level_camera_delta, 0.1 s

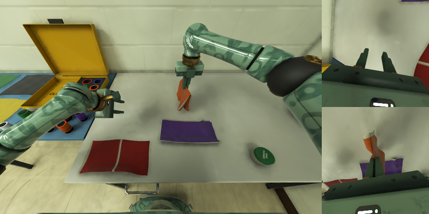R 122 334 431, 1 100 -1, 100 -1 6, 4. L -191 386 340, 30 79 53, 0 56 -83, 39. Base. Head 0 49. Camera 1300, 0 75 66, 100 0 0

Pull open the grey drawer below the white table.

R500500500500500500496 L500500500 B500500500 E500500
